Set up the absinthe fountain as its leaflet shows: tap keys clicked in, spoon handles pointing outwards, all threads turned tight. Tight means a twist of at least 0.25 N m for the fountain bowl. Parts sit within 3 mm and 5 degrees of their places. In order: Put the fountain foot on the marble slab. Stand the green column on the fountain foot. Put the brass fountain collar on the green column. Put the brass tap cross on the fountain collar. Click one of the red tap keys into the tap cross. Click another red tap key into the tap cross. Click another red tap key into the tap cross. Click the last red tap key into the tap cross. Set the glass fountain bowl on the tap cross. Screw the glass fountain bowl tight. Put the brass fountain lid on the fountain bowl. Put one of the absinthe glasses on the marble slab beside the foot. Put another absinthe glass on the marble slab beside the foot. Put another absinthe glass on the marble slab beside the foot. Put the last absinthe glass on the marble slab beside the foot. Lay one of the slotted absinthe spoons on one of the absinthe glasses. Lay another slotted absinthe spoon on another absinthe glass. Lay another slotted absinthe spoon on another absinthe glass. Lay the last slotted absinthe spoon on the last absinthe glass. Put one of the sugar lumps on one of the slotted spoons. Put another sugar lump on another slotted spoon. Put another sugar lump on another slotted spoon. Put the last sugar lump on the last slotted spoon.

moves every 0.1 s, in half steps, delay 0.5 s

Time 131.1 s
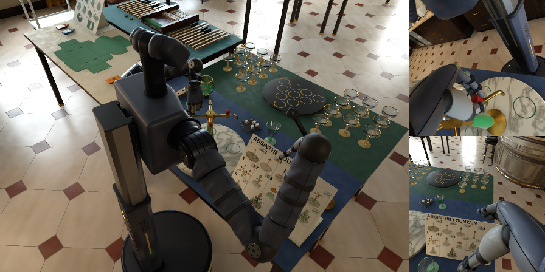C543 R573662412472587542583500555096t515488623i521606624m504606625r487607622l472604602e542689347 L486724529502600498502502600007t515466624i523448623m505441623r490457556l478458551e420703575

hold
hold
L502500500t500486495i498506497m500508496
L502502500t500495499i499502499m500503499
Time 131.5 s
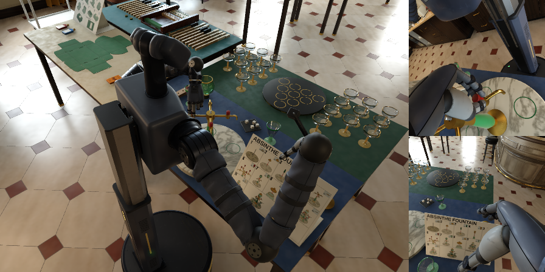C543 R573662412472587541583500555096t515488623i521606624m504606625r487607622l472604602e542689347 L487722529501600498502502600006t516465624i524447624m505440624r490457556l478458551e421703576

Lt500501500i500499500m500499500
Lt500502500i500498500m500498500
Lt500503499i500497500m500496500
Lt500504500i500496500m500496500
L500490500t499506500i501488500m500493500r500501502l501502502
L500476500i500487500m501496500r500502506l500501503
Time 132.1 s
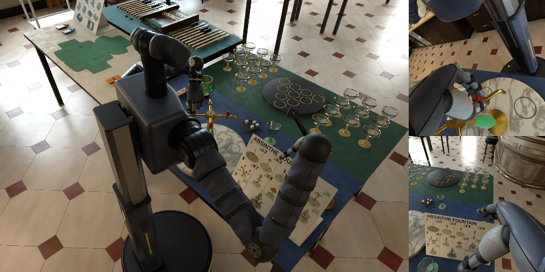C543 R573661412472587542583500555096t515488623i521606624m504606625r487607622l472604602e542689347 L487722529501600498502502600008t516466624i523446624m505439625r490457556l478458551e422703576

L500458500i500491501m501499501r500501504l501502506
L500450500i500498501r500501503l500501503
L498466500t499501500r500500502l501502503
Li500502500l500501503
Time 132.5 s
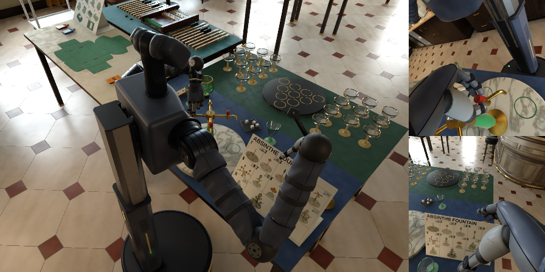C543 R573662412472587541583500555096t515488623i521606624m504606625r487607622l472604602e542689347 L487722529501600498502502600016t516469624i524442625m505435625r490457556l478458551e422703576

Lr500500502
Lr500500502
L500500502500498500500t500502501i500498500m500498500r500500502l500500501
L506498519500486500500r500500502
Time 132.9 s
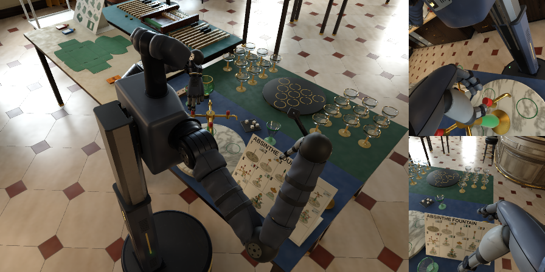C543 R573662412472587542583500555096t515488623i521606624m504606625r487607622l472604602e542689347 L487712529501600498502502600026t515473624i524432625m506432626r490459562l479461556e426700578

L513496543500472500500t500502500
L517496567500456500500r500501501
L521496582500446500500
L522494590500440500500
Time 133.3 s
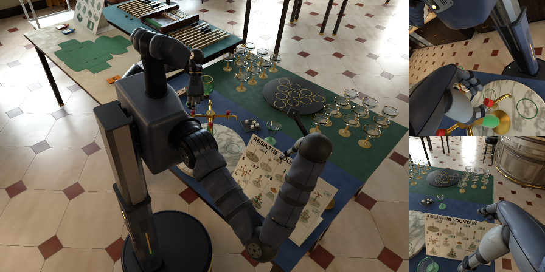C543 R573662412472587542583500555096t515488623i521606624m504606625r487607622l472604602e542689347 L487712529501600498502502600026t515473624i524433625m506432626r490459564l478461559e425700578

L524494588500442500500
L520494572502452500500
L514496555502464500500
L507498529502480500500
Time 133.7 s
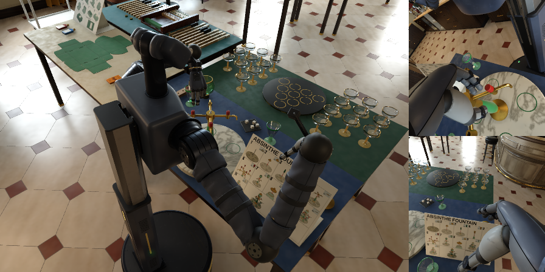C543 R573662412472587542583500555096t515488623i521606624m504606625r487607622l472604602e542689347 L490712540501600498477502597030t515476624i524431625m506431626r490460566l478461559e419697579

hold
hold
hold
hold
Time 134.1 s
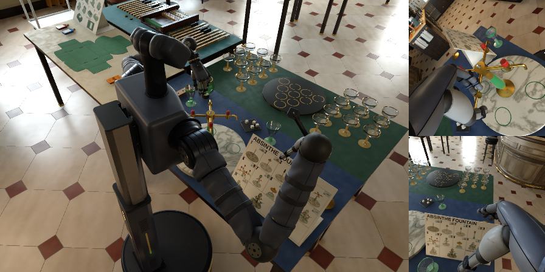C543 R573662412472587542583500555096t515488623i521606624m504606625r487607622l472604602e542689347 L494710557501600499441502581030t515476624i524431625m506431626r490460566l478461559e410690579

L500500500 B501500502
B506500511
B514500528
L502502504 B521501544
R507502511 L503504508 B525501551
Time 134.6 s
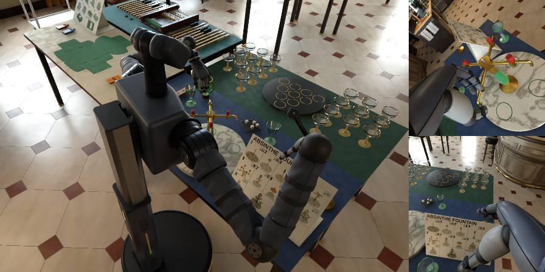C543 R573662412472587542583500555096t515488623i521606624m504606625r487607622l472604602e542689347 L495710559501600500437501578030t515476624i524431625m506431626r490460566l478461559e408689579

B523501545
B517501531
R493498491 B507500514
L497494490
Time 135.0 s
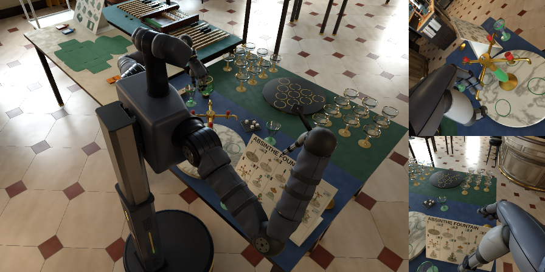C543 R580662423469586540579500562096t515488623i521606624m504606625r487607622l472604602e553689357 L490710565502600500431501573030t515476624i524431625m506431626r490460566l478461559e403689578

hold
hold
hold
R503500506
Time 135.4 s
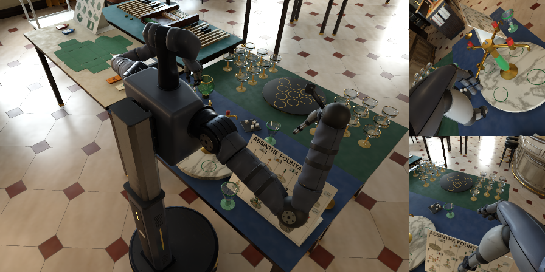C543 R588662443465587535572501569096t515488623i521606624m504606625r487607622l472604602e567689371 L485711574501600499424501565030t515476624i524431625m506431626r490460566l478461559e396689577

hold
hold
hold
hold
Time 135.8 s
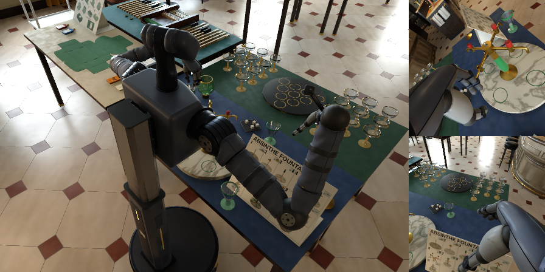C543 R587662441465587536572500569096t515488623i521606624m504606625r487607622l472604602e567689372 L485710572502600500425501566030t515476624i524431625m506431626r490460566l478461559e396689577

L501510524500486500500
L499520548500470500500
L498530571500454500500
L497536585500442500500
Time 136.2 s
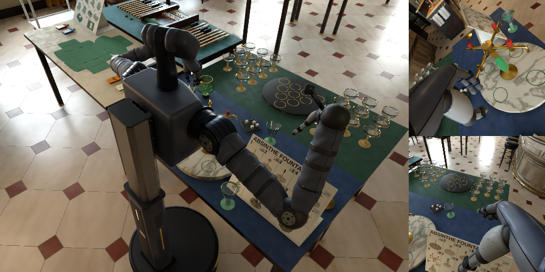C543 R587662441465587536572500569096t515488623i521606624m504606625r487607622l472604602e567689372 L485710573502600500425501566030t515476624i524431625m506431626r490460566l478461559e396689577

L498540593500436500500
L498540595500436500500
L500542597502436500500
L502544594502436500500
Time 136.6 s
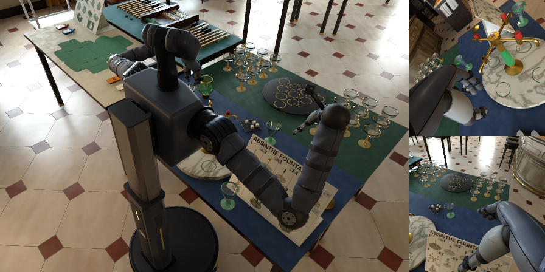C543 R588662441465587536572500569096t515488623i521606624m504606625r487607622l472604602e567689372 L485713580501600500416501554030t515476624i524431625m506431626r490460566l478461559e394688576

L502544592502436500500
L504544592502436500500
L502546592502436500500
L500550591500438500500
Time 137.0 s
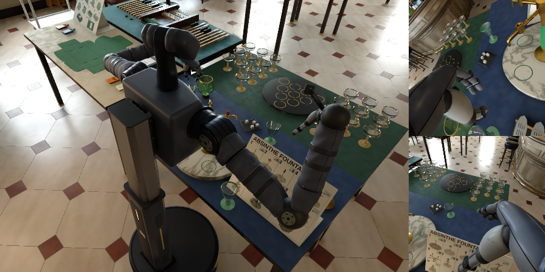C543 R587662441465587536572500569096t515488623i521606624m504606625r487607622l472604602e567689372 L484722599501600499400501510030t515476624i524431625m506431626r490460566l478461559e389685574

L494554589500438500500
L487558588502436500500
L481566587502436500500
L475572587502436500500
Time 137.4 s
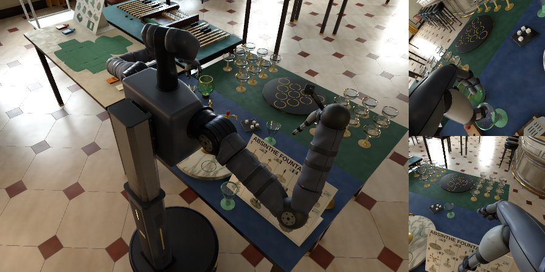C543 R587662441465587536572500569096t515488623i521606624m504606625r487607622l472604602e567689372 L485732619501600500407501463030t515476624i524431625m506430626r490460566l478461559e392690574

L471574588502436502500
L471574586502436502500
L471574584502438500500
L474572575502446500500
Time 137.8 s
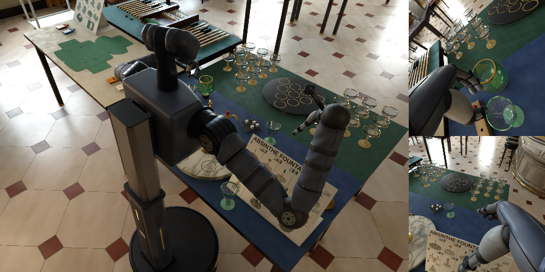C543 R587662441465587536572500569096t515488623i521606624m504606625r487607622l472604602e567689372 L483744639501600499434500425030t515476624i524431625m506431626r490460566l478461559e400699575

L485568548502464502500
L494558523502482502500
L499536508502492502500
hold
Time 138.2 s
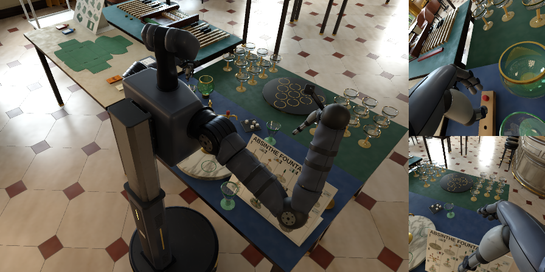C543 R587662441465587536572500569096t515488623i521606624m504606625r487607622l472604602e567689372 L476760657501600499475500403030t515476624i524431625m506430626r490460566l478461559e413708575

hold
hold
L502522498
L502542498
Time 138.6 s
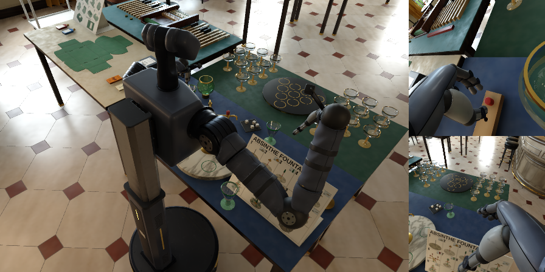C543 R588662441465587536572500569096t515488623i521606624m504606625r487607622l472604602e567689372 L473773666500600500497500400030t515476624i524431625m506430626r490460566l478461559e427711576

L502542498
L502526500t500496500i500505500m500505499
L500514500t500495500m500506500
L500506500i500505500
